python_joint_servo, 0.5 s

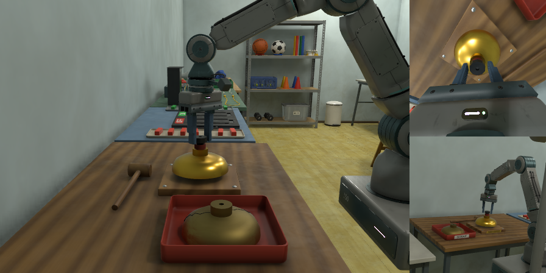R joints 1 25 -2 93 1 62 41, 585 -24 122, 1 0 -100, 70 71 1, 45. Torso joints 396. Camera 572 872 338, 0 -97 -23, -100 0 0
arm.servo_j([0.018, 0.436, -0.040, 1.617, 0.022, 1.076, 0.718])
arm.gripper.move(0.045)
torso.move(0.396)

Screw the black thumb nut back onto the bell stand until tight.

arm.servo_j([0.170, 0.441, 0.170, 1.614, -0.086, 1.081, -0.269])
